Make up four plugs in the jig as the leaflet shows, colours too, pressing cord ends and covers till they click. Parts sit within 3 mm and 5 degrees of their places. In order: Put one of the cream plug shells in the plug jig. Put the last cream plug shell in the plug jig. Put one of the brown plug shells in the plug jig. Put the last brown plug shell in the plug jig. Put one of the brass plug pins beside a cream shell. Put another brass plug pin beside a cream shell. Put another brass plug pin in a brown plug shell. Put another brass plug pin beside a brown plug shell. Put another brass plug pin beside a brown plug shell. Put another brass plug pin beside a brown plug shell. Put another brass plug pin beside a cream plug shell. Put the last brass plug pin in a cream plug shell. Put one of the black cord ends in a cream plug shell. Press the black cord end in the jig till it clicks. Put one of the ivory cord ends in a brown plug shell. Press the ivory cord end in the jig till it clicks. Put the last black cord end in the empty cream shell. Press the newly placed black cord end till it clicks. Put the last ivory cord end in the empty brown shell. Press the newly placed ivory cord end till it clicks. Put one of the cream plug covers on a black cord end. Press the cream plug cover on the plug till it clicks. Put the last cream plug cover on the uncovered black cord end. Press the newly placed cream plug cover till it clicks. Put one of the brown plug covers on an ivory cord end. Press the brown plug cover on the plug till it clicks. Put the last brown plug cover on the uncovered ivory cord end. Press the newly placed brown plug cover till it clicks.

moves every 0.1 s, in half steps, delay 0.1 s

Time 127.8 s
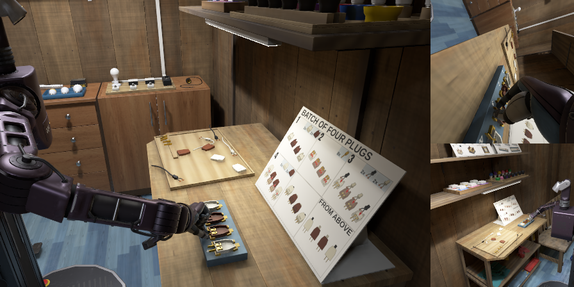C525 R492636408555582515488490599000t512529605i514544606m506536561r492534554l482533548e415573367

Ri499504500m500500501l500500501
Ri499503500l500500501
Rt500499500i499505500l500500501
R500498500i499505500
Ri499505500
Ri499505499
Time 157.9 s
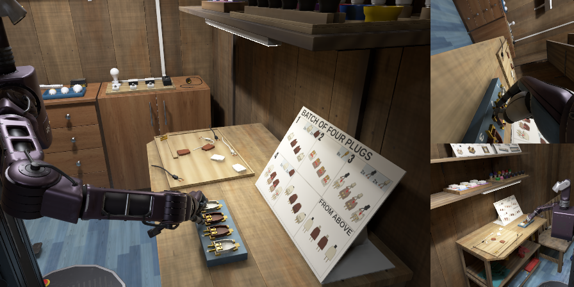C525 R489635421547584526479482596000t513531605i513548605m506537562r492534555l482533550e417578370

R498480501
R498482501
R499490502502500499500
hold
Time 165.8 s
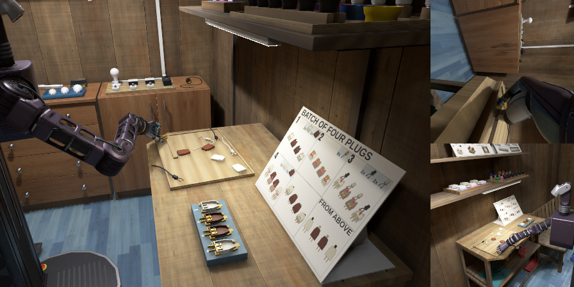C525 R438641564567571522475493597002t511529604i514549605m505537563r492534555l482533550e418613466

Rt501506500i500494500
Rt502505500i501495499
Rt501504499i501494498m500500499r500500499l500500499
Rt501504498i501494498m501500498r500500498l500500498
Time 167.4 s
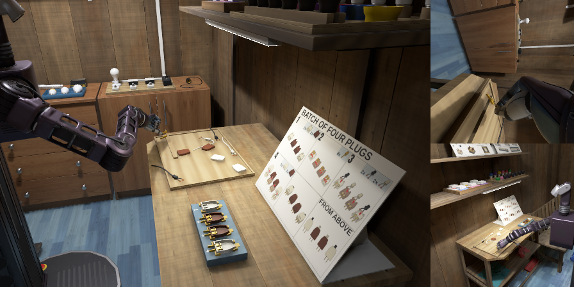C525 R438632562567571522475493597000t512534604i514544606m505537559r492535553l482533547e422608465

R544482379500502508500
R548494369500502508500
R548500367501502510500
R550500367501502510500
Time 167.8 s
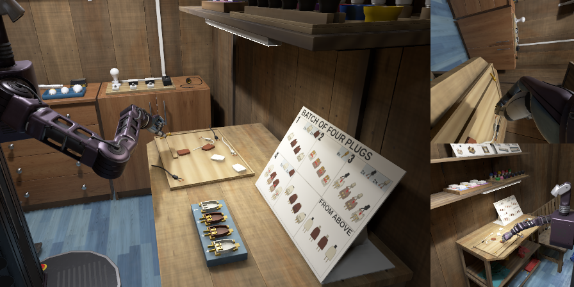C525 R447627540563574521477492597000t512534604i514544606m505537559r492535553l482533547e425603443

R548500369501502510500
R550500369500502508500
R550498367500502508500
R550498367501502510500
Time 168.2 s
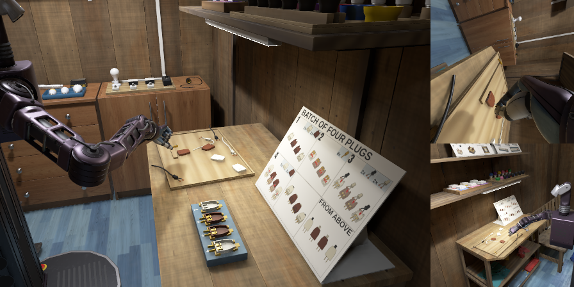C525 R457628512559578521479490597000t512534604i514544606m505537559r492535553l482533547e421591417

R548498369499502511500
R551500371499502511500
R550500369500502508500
R548500369500502508500
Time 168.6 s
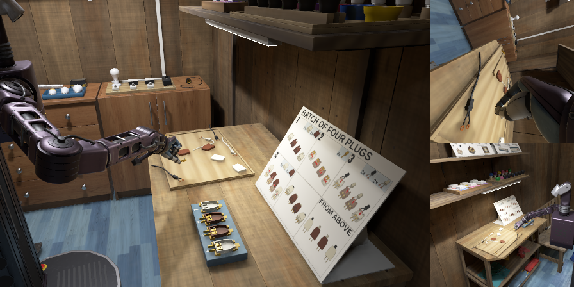C525 R469628481553583520482488598000t512534604i514544606m505537559r492535553l482533547e411578399

R547498372500500508500
R547498374501500510500
R544498385500502508500
R539500397500502506500e505498503
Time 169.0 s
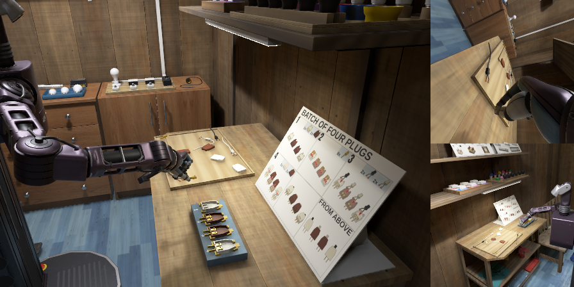C525 R478628457548585520483487598000t512534604i514544606m505537559r492535553l482533547e407577395

R530510418499500504500e511504510
R523522440499500504500e512514515
R512532468e514516515
R504532491
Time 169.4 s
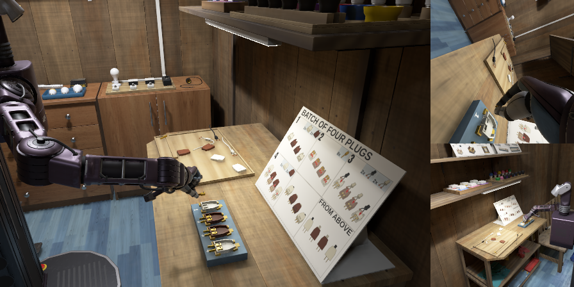C525 R485630439545587520484485598000t512534604i514544606m505537559r492535553l482533547e408578397

R498520501
R499508502
hold
hold
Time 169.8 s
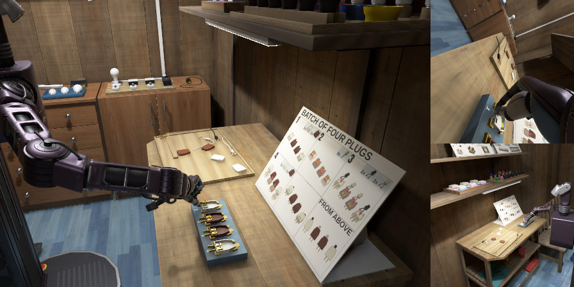C525 R485634438544587520484486598000t512534604i514544606m505537559r492535553l482533547e410580398

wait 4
R499500502500502500500
hold
R499500502500502500500
R499500502
R499504502
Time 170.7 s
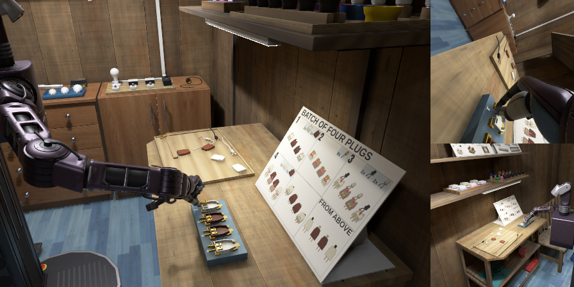C525 R486635438544587519485486598000t512534604i514544606m505537559r492535553l482533547e409580398

R499506502
R496504501
R496502501
R496502501
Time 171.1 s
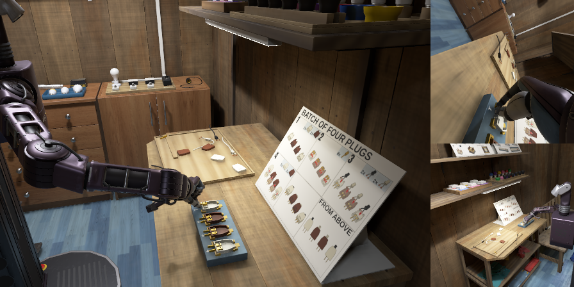C525 R485636438544587519486486598000t512534604i514544606m505537559r492535553l482533547e409580398

R496502501
R498502501
R499502502
R499502502
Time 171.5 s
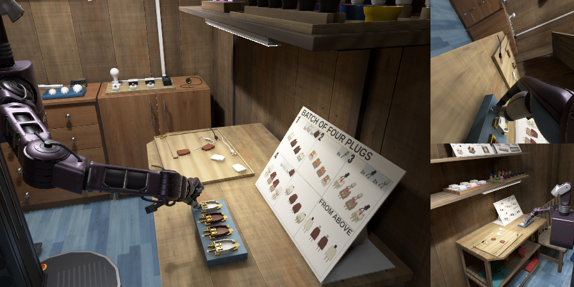C525 R485636438545587519486486598000t512534604i514544606m505537559r492535553l482533547e409580398

R501502502
hold
hold
hold
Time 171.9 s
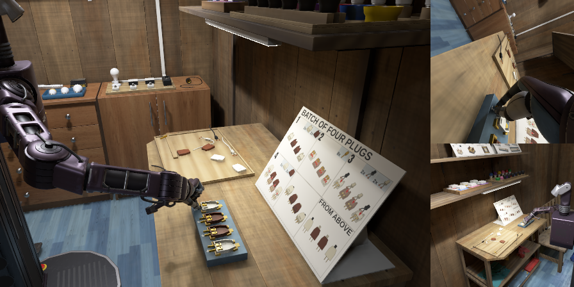C525 R485637438545587519486486598000t512534604i514544606m505537559r492535553l482533547e409581399

hold
Rt500502499i500498499
Rt500501500i499500500
Rt500498500i500502500
Rt500496500i499504500
Rt500496500i499505500
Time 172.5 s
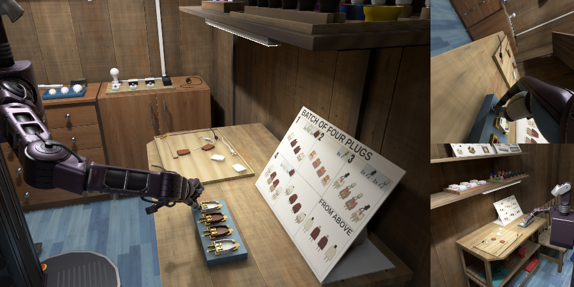C525 R485637438545587519486486598000t511533605i514545605m505537559r492535553l482533547e409581399

hold
Rt501497500
Rt501497500i499505501
R499496502
R499492502i500505501
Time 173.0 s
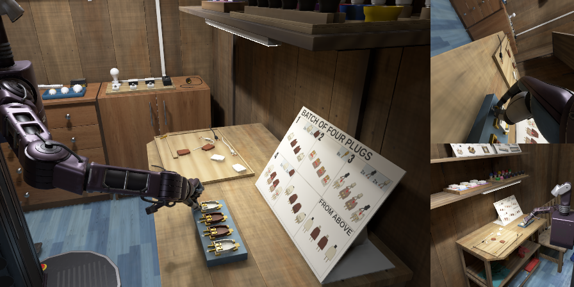C525 R485637438545587519486486598000t511530604i514547605m505537559r492535553l482533547e409581399

R499484502t500501500i500502500
R498474501i500499500m500500502r500500501l500500501
R498476501t501501500r500500502
Rl500500501
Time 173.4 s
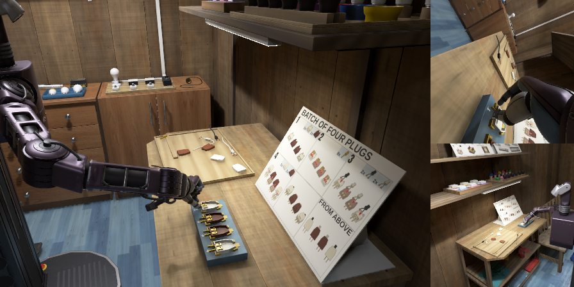C525 R485634438545587519486486598002t512529604i513551606m505537559r492535553l482533548e409579398

R499496502m500500502l500500502
Rr500500501
hold
R499496502t500499500r500499501
R493480514499500498500
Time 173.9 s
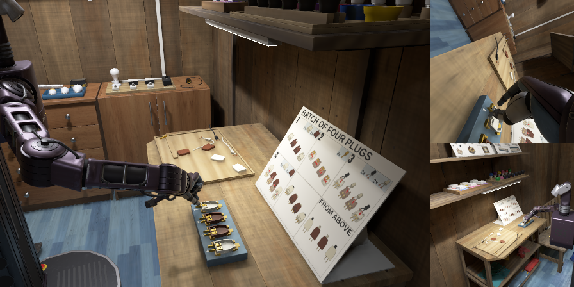C525 R485632438545587519486486598001t513529604i513550606m506537562r492534555l482533550e409579397

R486466535
R471472572500498494500
R460488606500498492500
R451496629500498492500
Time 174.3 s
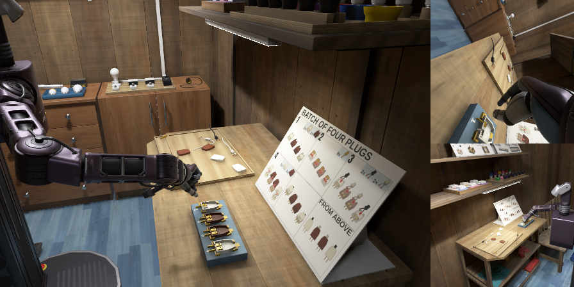C525 R483628445546587519485486598002t512528604i513550606m506537562r492534556l482533550e407576396

R449498636500498492500
R446500639502498491500e524504521
R447498636502498491500
R447498636501496489500
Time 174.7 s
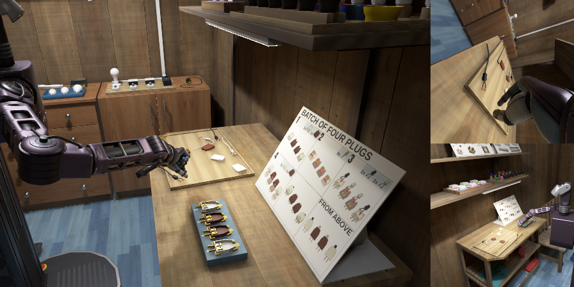C525 R473628472551584519483488598002t512528604i513550606m506537562r492534556l482533550e409577397

R448500638499496490500
R447500636500498492500
R449498636500498492500
R449500636499498490500
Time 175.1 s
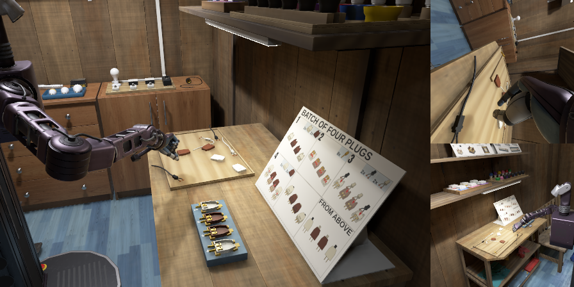C525 R462628500556580521480489597002t512528604i513550606m506537562r492534556l482533550e419582409

R449500636501500489500
R448498638501500489500
R449498636499498490500
R448500634499498490500
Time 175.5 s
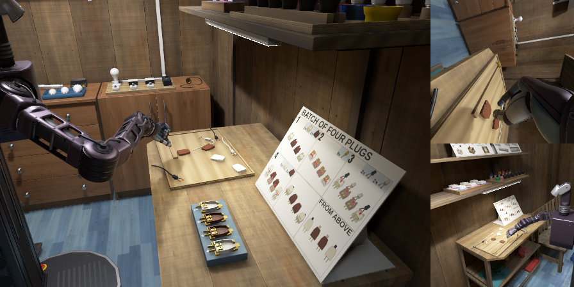C525 R452628528561576521478490597002t512528604i513550606m506537562r492534556l482533550e426596430

R448500634499498490500
R450502625499498490500
R457506611499498490500
R467520585
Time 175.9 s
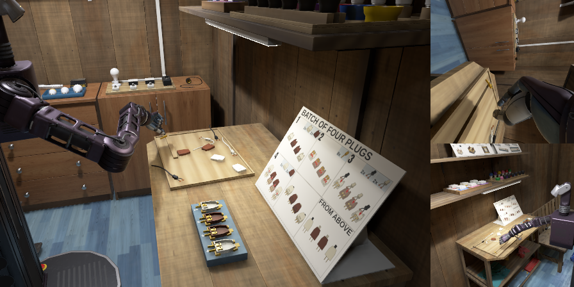C525 R442627555566572522476492597002t512528604i513550606m506537562r492534556l482533550e426604458

R475534562499498496500
R486542533
R495538512499500498500
R498524501
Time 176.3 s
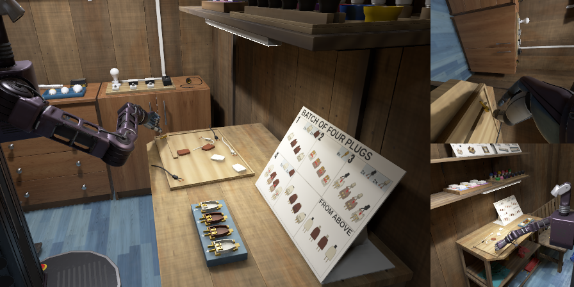C525 R437633569568570522475494597002t512528604i513550606m506537562r492534556l482533550e421608471

hold
hold
hold
hold
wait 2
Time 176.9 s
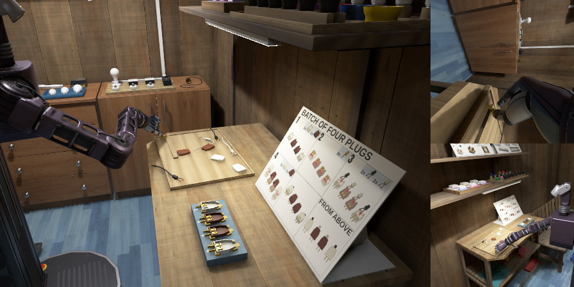C525 R437636569568570522476494597002t512528604i513550606m506537562r492534556l482533550e420610471

R498506501
R498512501
R498516501501500498500
R498516501
R498516501
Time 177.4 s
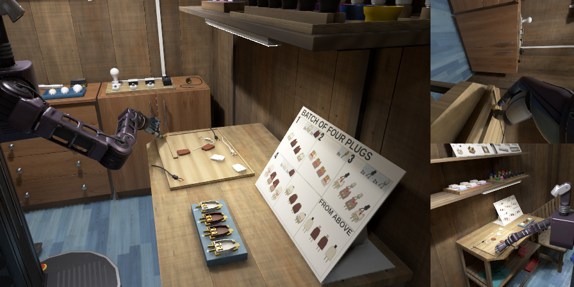C525 R437638569568570522476493597002t512528604i513550606m506537562r492534556l482533550e419611471

R498514501
R498510501
R498506501
R498504501
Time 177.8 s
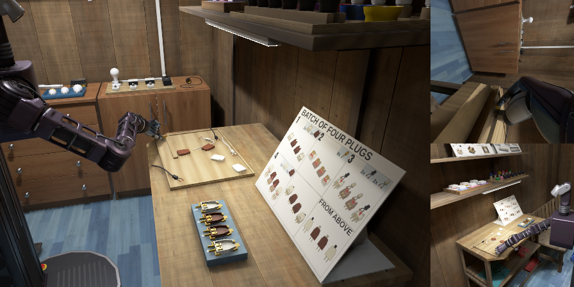C525 R437641569569569522476493597002t512528604i513550606m506537562r492534556l482533550e418612471

hold
R501502502
Rt502500501
hold
Rt502505500i501494500
Rt502506500
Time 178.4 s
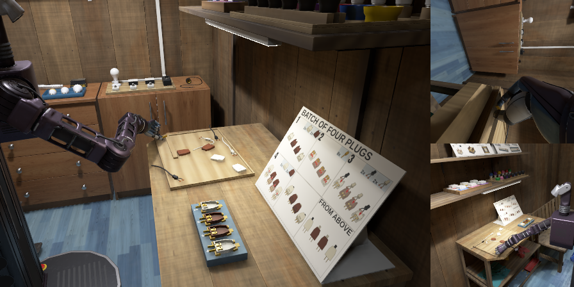C525 R436641569569569522476493597002t511528605i513550606m506537562r492534556l482533550e418613471

Rt502507500i501493499
Rt501506500
Rt501504499i501493498m500500499r500500499l500500499
Rm500500498r500500498l500500498
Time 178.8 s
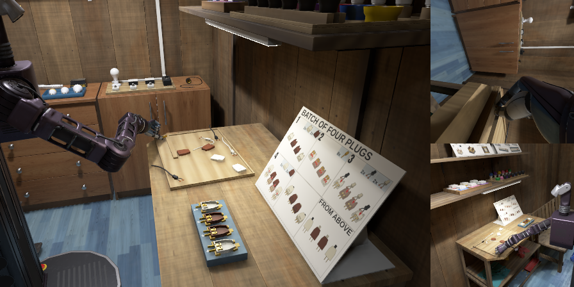C525 R437641569569569522475493597000t511533605i514545606m506537562r492534556l482533550e418613471

R500500500t501504498i501492497
R500494500i501493498m500500498r500500498l500500498
R500482500
R498468501
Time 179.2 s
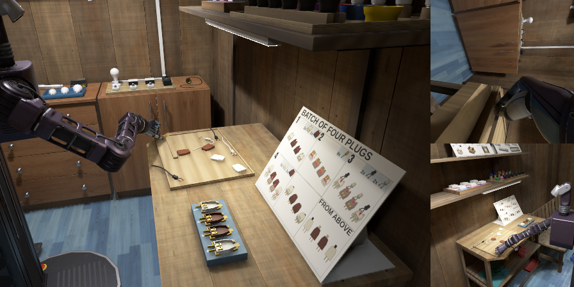C525 R437641569569569522476493597000t511533605i514543605m506537560r492534554l482533548e418612471

R498470501
hold
hold
hold
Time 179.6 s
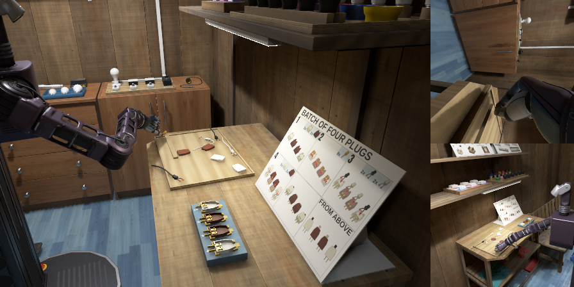C525 R437636569569569522475493597000t511533605i514542605m506537559r492533553l482533547e420610471

R499476496
R504454484501500502500
R518452450499500504500e530468451
R532466411500502506500t502506499i501496499m500500499r500501499e531470413
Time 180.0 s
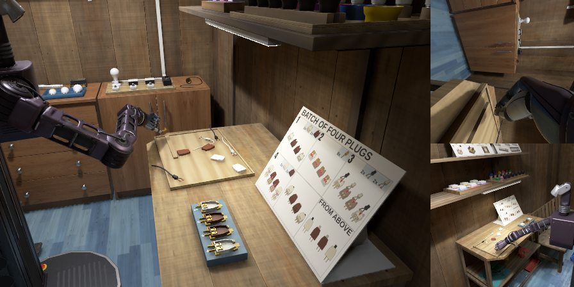C525 R437632568568569522476493597000t511533605i514542605m506537559r492533553l482533547e421608470

R542482385500504508500e524474386
R544492377501504510500
R545498374501504510500
R547500372501504510500
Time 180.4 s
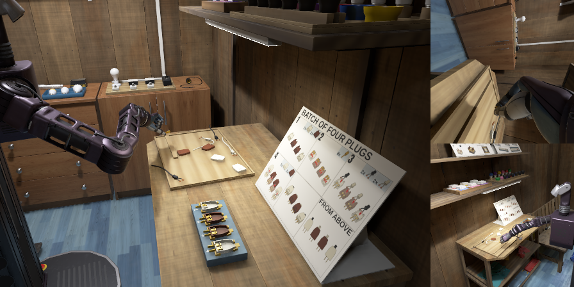C525 R445627546565573521478491597000t512533605i515543605m506537558r492534552l482533547e426603449

R547500372501504510500
R546500370500504508500
R545500374500504508500
R545500374501504510500
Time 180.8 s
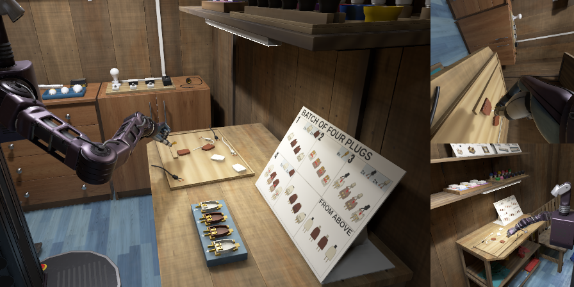C525 R455627520561577520481489598000t512533605i515543605m506537558r492534552l482533547e423594423

R547498374499506511500
R547498374499506511500
R546498376500504508500
R546498376500504508500
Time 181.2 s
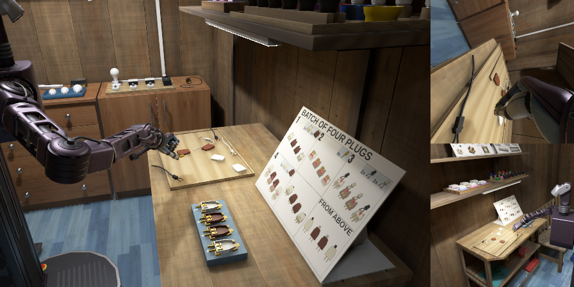C525 R466627490555582518486488598000t512533605i515543605m506537558r492534552l482533547e414579402

R547500374501506510500
R545500374501506510500
R545500374500504508500
R545498381498504509500
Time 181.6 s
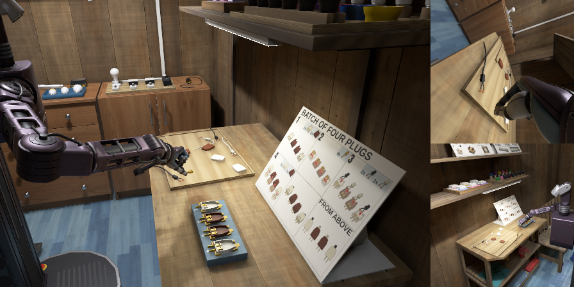C525 R476628463550585516491487599000t512533605i515543605m506537558r492534552l482533547e406575395

R540498392500504508500
R535500404500504506500
R527510422500502506500e508504508
R522520442499502504500e514508513
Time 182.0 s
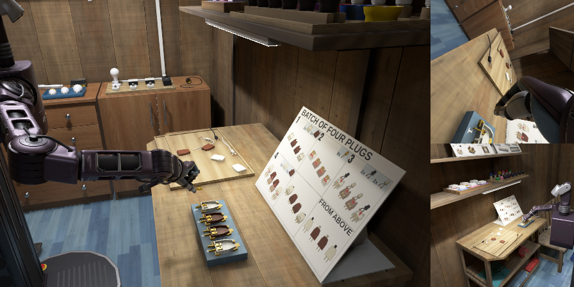C525 R483628443546587515493486599000t512533605i515543605m506537558r492534552l482533547e406575394

R513528472
R504532491
R498522501
hold
